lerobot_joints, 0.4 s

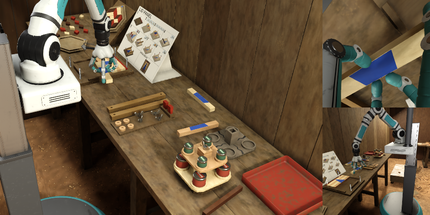R joints -44 41 109 0 30 49, 420 348 896, 1 0 -100, 100 -8 1, 32, tips 0 -25 133, 98 -32 141, 13 19 133, -13 20 132, -99 -32 140. Torso joints 772. Base. Camera -165 -1246 1827, 42 72 -56, 88 -47 5
{"j1.pos": -44.0, "j2.pos": 41.1, "j3.pos": 108.9, "j4.pos": -0.3, "j5.pos": 29.6, "j6.pos": 48.5, "grip.pos": 20, "thumb_x.pos": 0.0, "thumb_y.pos": -25.5, "thumb_z.pos": 132.6, "index_x.pos": 98.2, "index_y.pos": -32.2, "index_z.pos": 140.6, "middle_x.pos": 12.9, "middle_y.pos": 19.5, "middle_z.pos": 132.6, "ring_x.pos": -12.8, "ring_y.pos": 19.5, "ring_z.pos": 132.4, "little_x.pos": -98.9, "little_y.pos": -32.1, "little_z.pos": 140.2, "t1.pos": 771.9, "forward.pos": 0.0, "left.pos": 0.0, "turn_left.pos": 0.0}

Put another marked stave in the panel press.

{"j1.pos": -50.3, "j2.pos": 47.7, "j3.pos": 89.1, "j4.pos": 0.3, "j5.pos": 43.0, "j6.pos": 49.7, "grip.pos": 11, "thumb_x.pos": 0.0, "thumb_y.pos": -18.8, "thumb_z.pos": 129.1, "index_x.pos": 97.4, "index_y.pos": -31.6, "index_z.pos": 141.2, "middle_x.pos": 10.9, "middle_y.pos": 12.5, "middle_z.pos": 128.6, "ring_x.pos": -10.8, "ring_y.pos": 12.5, "ring_z.pos": 129.4, "little_x.pos": -91.9, "little_y.pos": -30.0, "little_z.pos": 144.1, "t1.pos": 771.9, "forward.pos": 0.0, "left.pos": 0.1, "turn_left.pos": 0.0}
